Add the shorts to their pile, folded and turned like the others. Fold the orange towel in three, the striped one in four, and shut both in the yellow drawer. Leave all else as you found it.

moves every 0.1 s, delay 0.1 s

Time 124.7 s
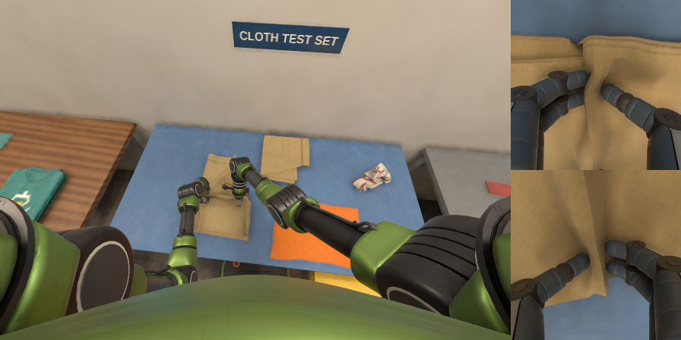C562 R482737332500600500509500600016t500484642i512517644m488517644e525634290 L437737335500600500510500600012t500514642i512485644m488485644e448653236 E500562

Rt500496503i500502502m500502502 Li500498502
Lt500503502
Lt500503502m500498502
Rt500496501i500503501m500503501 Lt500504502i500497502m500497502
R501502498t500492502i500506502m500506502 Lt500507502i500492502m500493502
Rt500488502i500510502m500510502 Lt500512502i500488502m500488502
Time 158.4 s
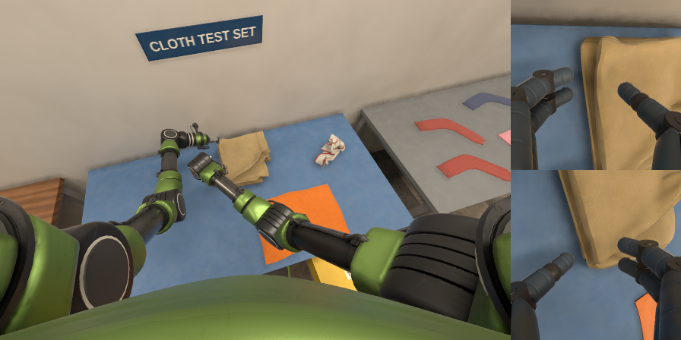C562 R457705355537584539590457507044t500469645i512530647m488530647e518642277 L445705398531585543593463506045t500532646i512470647m488469647e433644290 E500562

R502483484 L498483485
R503485485 L499484487
R504487487 L500487488
R503491491 L501491492
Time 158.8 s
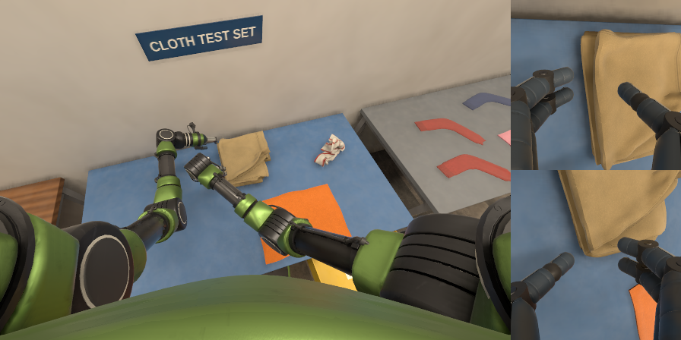C562 R458700350537584539590457507044t500469645i512530647m488530647e520644274 L444700394531585543593463506045t500532646i512470647m488469647e434647285 E500562

hold
L501498497
hold
R501499499
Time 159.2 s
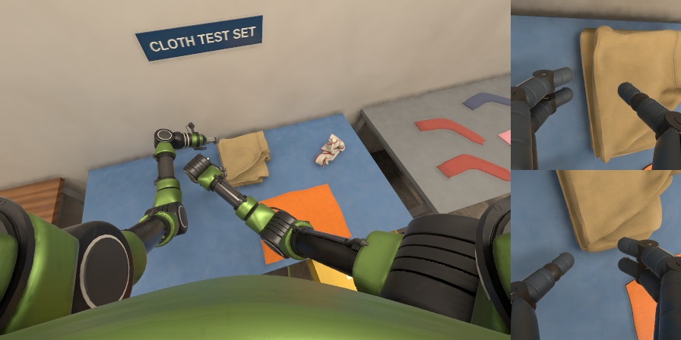C562 R458698349538584539590457507044t500469645i512530647m488530647e520644274 L444699392531585543593463506045t500532646i512470647m488469647e434647284 E500562

hold
R503498500 L499498497499500500500m500501500
R507498503498500501500 L496497492498499501500
R512497507497499502500i500499500m500499500 L491497487497499501500t500499500i500501500
R516497510496499503500 L489496482496498502500
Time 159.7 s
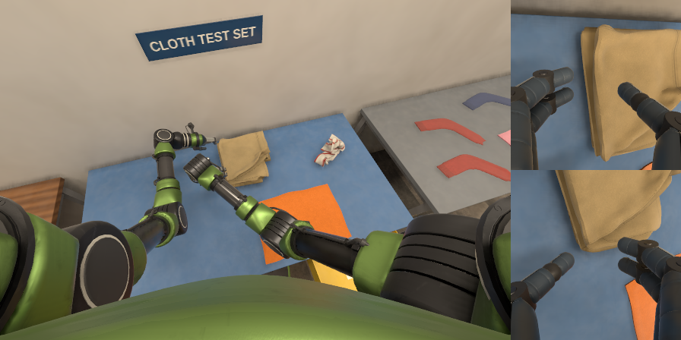C562 R459698349537585538590457507044t500469645i512530647m488530647e521644274 L443698391530585542593464507045t500532646i512470647m488470647e434648283 E500562

R518497511496498504500t500502500i500498500m500498500 L487496479495498502500t500497500i500502500m500502500
R519496512496498504500t500506499i500495499m500496499 L486496477494498503500t500499500i500501500m500501500
R521496513495498504500t500502500i500498500m500498500 L486496476494498503500i500501500
R523497515495498504500i500501500m500500501 L487497474493498503500
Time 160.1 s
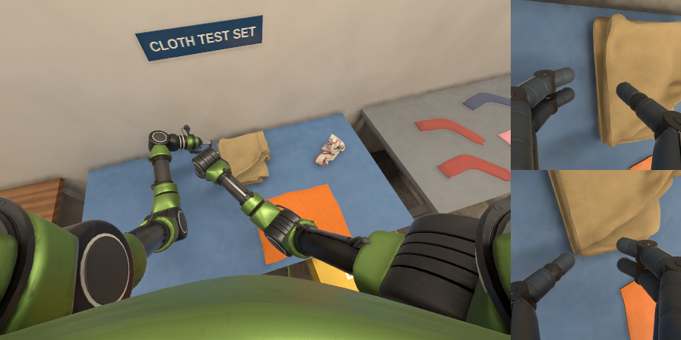C562 R464697353533588535592461511039t500472645i512527646m488528646e525645275 L438697384528588538594466510042t500530646i512471647m488471647e434649279 E500562

R524497516494498505500i500501500m500501500 L488497473493498503500t500499500i500501500m500501500
R525498517494498505500i500501500 L489497472493497503500
R526498518493498505500m500499500 L492497471492497503500i500501500
R526498518494498505500 L494497470492497503500
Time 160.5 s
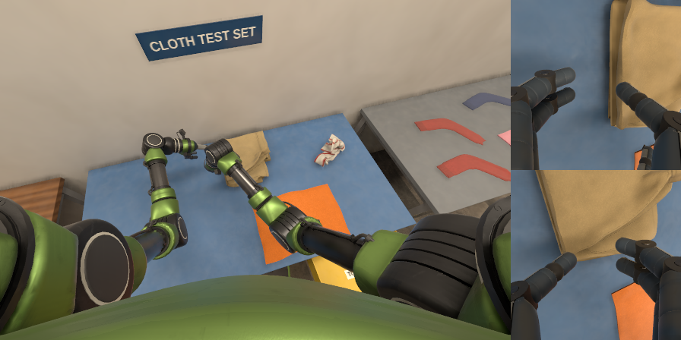C562 R472697358528591530593467515040t500471645i512528646m488528646e528646278 L434697376524592532594470515041t500529646i512472647m488472647e435651274 E500562

R527498519493498506500t500502500i500498500m500499500 L498498469492497503500i500501500m500501500
R528498520493498506500t500501500i500499500 L502498470492497503500
R529498521493498506500t500502500i500498500m500498500 L506499470493498504500t500497499i500502499m500502499
R529498521493498505500t500500501i500499500m500499500 L509499470493499504500t500499500i500501500m500501500
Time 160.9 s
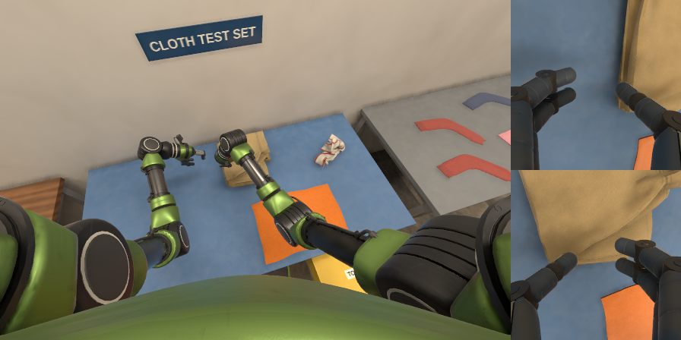C562 R480696365521595523595474520038t500472645i512527646m488527646e532645283 L432696366519595524595475521040t500529646i512472647m488472647e437653267 E500562

R529499521494498505500 L511500469494500504500t500498500i500502500m500502500
R528500521494499505500 L513500468494500504500t500495499i500504499m500505499
R529502521495499505500t500501500 L513500469495499504500t500498500i500502500m500502500
R528503522495500504500 L515501469495499504500t500501500i500500501m500499500
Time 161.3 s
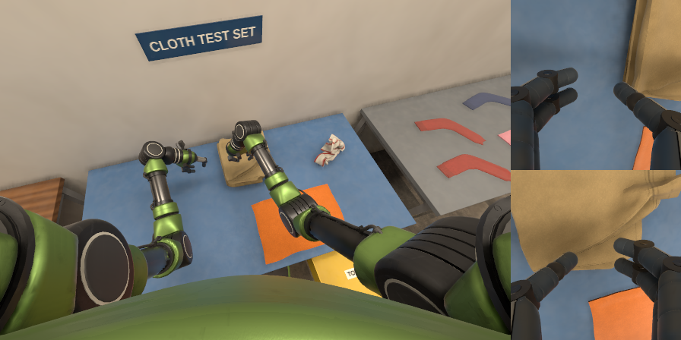C562 R489696372515598517595482523037t500472646i512526646m488526647e535643289 L435696356515597518595481523033t500525645i512475646m488476646e440655260 E500562

R528505522495500504500i500499500m500499500 L516502469495499504500t500502501i500499501m500499501
R527506522495500504500 L518502469495500504500
R527507521496500504500 L519503470495500504500
R526507521496499504500m500499500 L520503471495500504500i500501500
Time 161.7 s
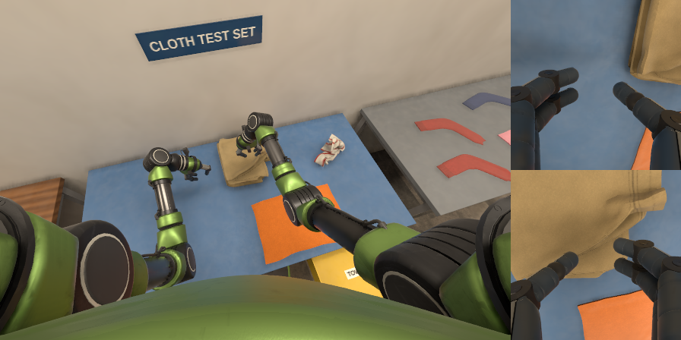C562 R497698379510599511596488525035t500473646i512526646m488526647e538639296 L440697346510599513596487525035t500527646i512474647m488475647e443656252 E500562

R525508520496499504500t500501499i500499500m500499500 L521504472495500504500t500499500m500501500
R524508519496499504500 L522503472495500504500
R523509518496500504500t500503499m500499500 L523504474495500504500i500501500
R522509517496500503500t500507498i500496499m500496499 L523504475496499503500t500499500
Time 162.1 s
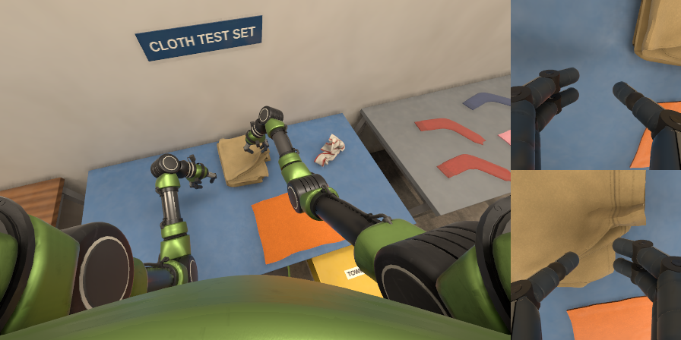C562 R505701385505600506596493526034t500474645i512525646m488525646e541634304 L447699337505600507596493526034t500526646i512475647m488475647e445656244 E500562

R520508517497500503500t500502500i500498500m500498500 L524504477496499503500t500499500i500501500m500501500
R519508516497500503500t500508498i500493498m500493498 L523503479497499502500
R517507514497500503500t500499501i500500501m500499500 L523504481497500502500t500499500i500501500m500501500
R515506513t500497501m500501501 L521503483497500502500
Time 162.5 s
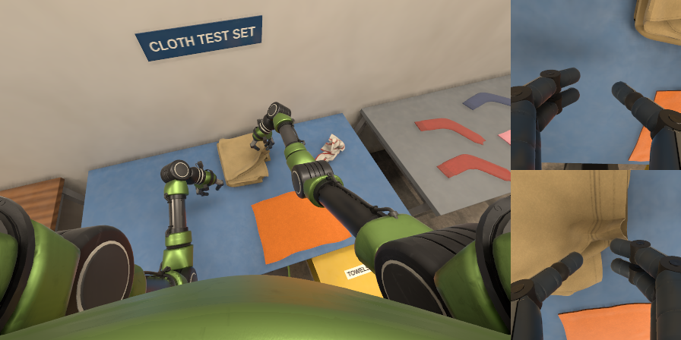C562 R512704391502600502597498526023t500480644i512521645m488521646e543626313 L454700330502600503596498527032t500525646i512476647m488476647e445656237 E500562

R512504509498500502500 L517503486
Rt500497501
Rm500501500
hold
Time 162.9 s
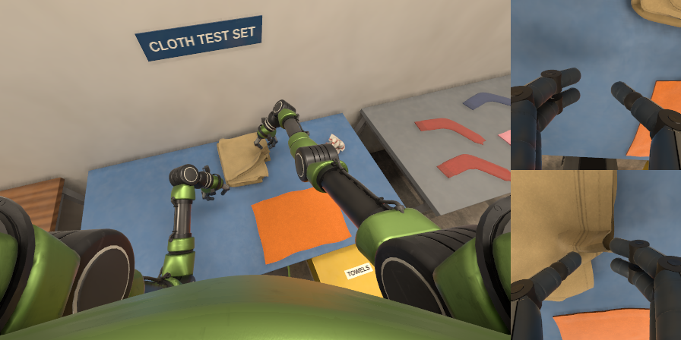C562 R515706394500600500597501526029t500476645i512522647m488523647e544619319 L459701326500600500596500527031t500524646i512477647m488477647e445655235 E500562

hold
hold
R499500501502500500500t500501500i500499500m500499500
R498500504503500500500
R497501506504500501500t500506499i500495499m500495499
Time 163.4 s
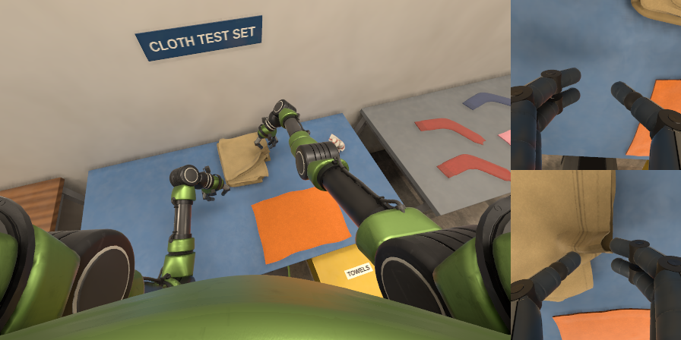C562 R515706395500600501597500526029t500476646i512522647m488523647e544619319 L459701326500600500596500527031t500524646i512477647m488477647e445655235 E500562

R497501508504499501500t500503500i500497500m500497500
R497502509505499501500t500508497i500493498m500494498
R497502509506500501500t500501500i500499500m500498500
R496504509507500502500t500505499i500496499m500496499
